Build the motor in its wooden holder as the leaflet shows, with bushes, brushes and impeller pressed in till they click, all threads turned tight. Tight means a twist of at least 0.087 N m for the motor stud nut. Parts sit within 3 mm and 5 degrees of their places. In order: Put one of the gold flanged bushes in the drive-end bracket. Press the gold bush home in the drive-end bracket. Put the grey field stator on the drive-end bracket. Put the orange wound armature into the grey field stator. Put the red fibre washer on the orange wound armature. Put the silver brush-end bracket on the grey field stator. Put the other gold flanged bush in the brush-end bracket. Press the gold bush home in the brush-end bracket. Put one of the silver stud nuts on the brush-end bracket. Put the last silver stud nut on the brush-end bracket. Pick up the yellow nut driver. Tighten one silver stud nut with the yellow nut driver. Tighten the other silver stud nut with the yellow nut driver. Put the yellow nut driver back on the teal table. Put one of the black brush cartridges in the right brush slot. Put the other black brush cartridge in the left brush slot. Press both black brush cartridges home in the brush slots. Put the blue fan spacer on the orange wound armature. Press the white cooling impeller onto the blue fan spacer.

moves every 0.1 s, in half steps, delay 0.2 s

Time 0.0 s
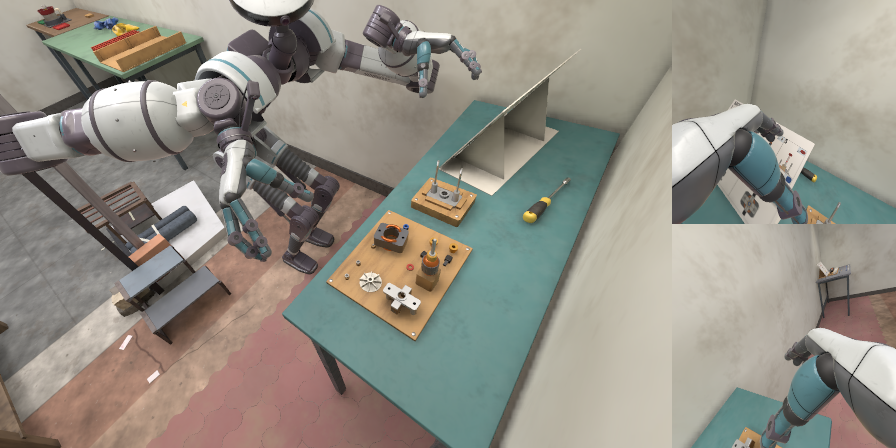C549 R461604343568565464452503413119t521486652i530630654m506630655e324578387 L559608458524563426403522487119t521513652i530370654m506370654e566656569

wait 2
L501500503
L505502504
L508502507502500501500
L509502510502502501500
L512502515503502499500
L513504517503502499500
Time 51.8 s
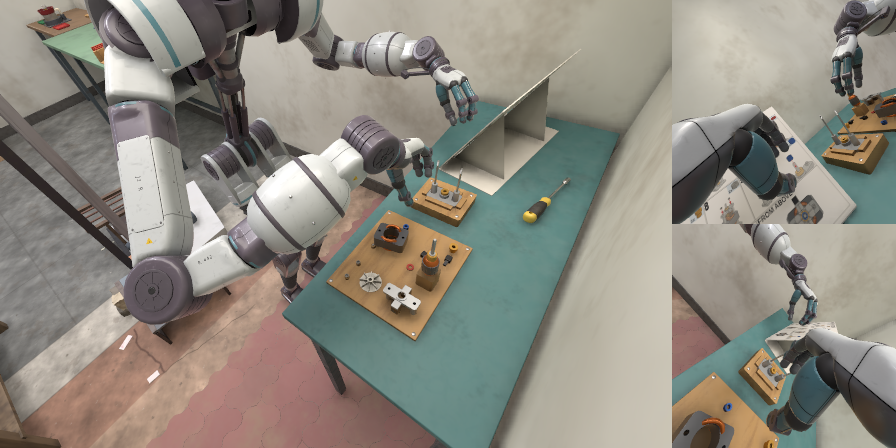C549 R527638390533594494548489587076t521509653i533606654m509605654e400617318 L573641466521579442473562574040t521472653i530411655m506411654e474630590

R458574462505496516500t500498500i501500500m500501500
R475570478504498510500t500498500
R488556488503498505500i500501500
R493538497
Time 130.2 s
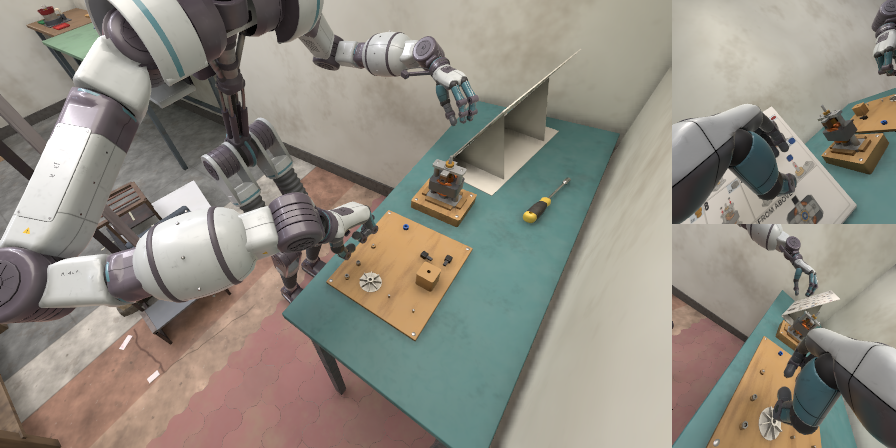C549 R491655359516599503568487573008t524538633i526579635m509555593e356598313 L573642466521579442472562574040t521472653i530411655m506411654e474630590

R484558486506500506500
R494540494
R497526499
R500510500500500500500
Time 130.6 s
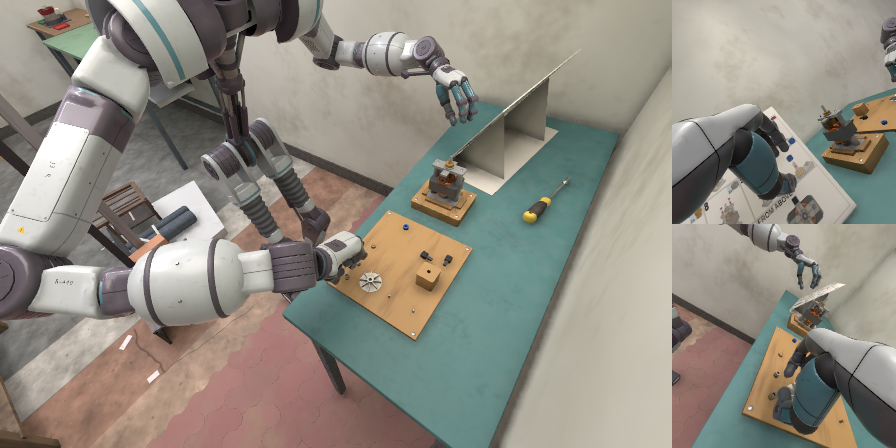C549 R485669354510599510568486572008t524538633i526579635m509555593e355600314 L573642466521579442472561574040t521472653i530411655m506411654e474630590

R500504500
hold
hold
hold
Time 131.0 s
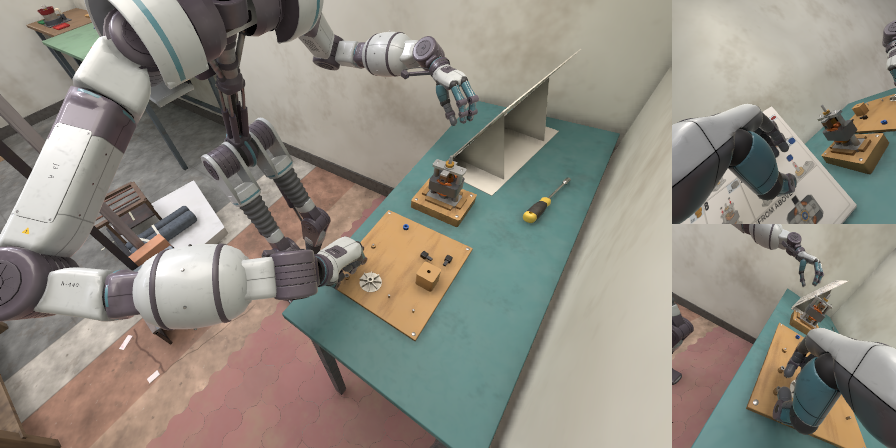C549 R485670354510599510568486572008t524538633i526579635m509555593e355600315 L573642466521579442472562574040t521472653i530411655m506411654e474630590

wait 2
R500506500
R498512501
R498518501
R499518498
R500516500
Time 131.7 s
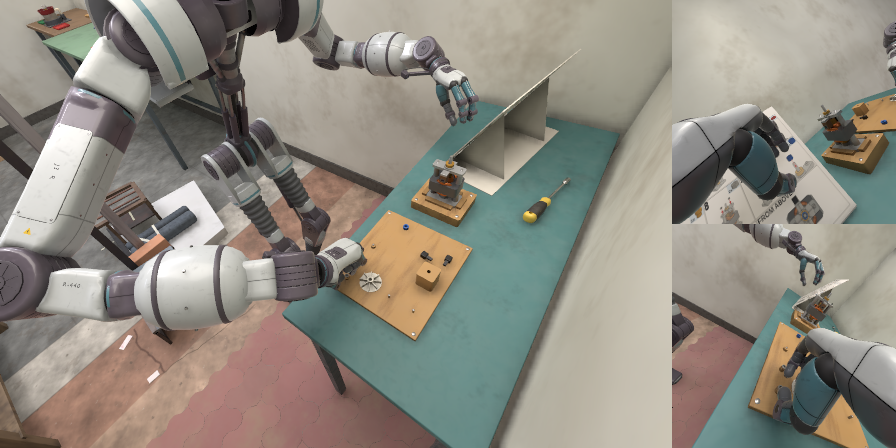C549 R485673354510599510568486572008t524538633i526579635m509555593e355601315 L573642466521579442472562574040t521472653i530411655m506411654e474630590

R500510500
hold
hold
Rt499504500i500498500
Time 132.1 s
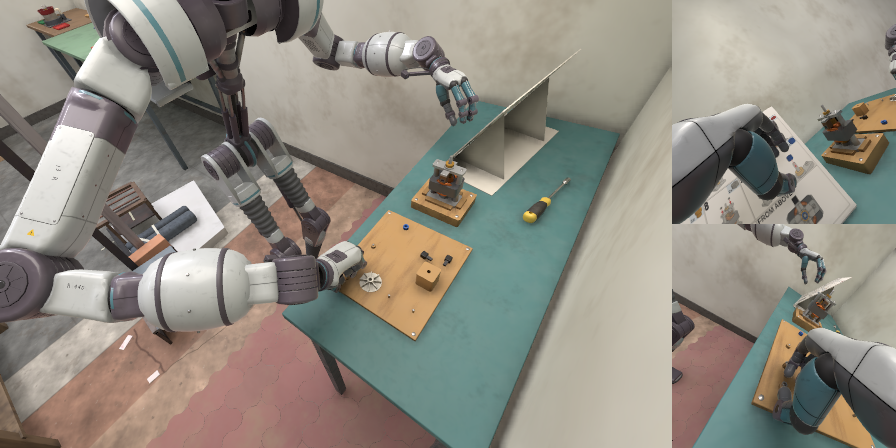C549 R485675354510599510568486572008t524538633i526579635m509555593e355602316 L573642466521579442472562574040t521472653i530411655m506411654e474630590

Rt500507500i501495500
Rt500506500
Ri500495500
Rt500502500i500495500
Rt500502500i501495500
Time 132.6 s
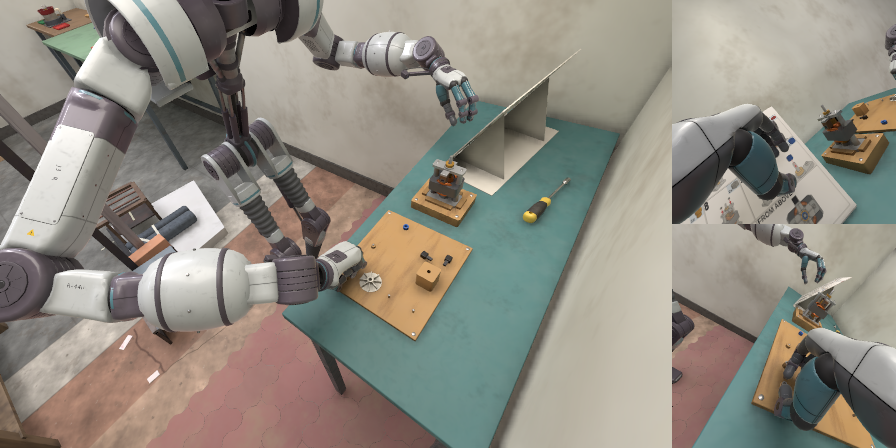C549 R485675354510599510568486572000t524544633i527574636m509555593e355602315 L573642466521579442472562574040t521472653i530411655m506411654e474630590

Rt500503500i501495500
Rt500503500i501495500
Rt500501499i500498499m500500499
Rt500502498i500497497m500499496
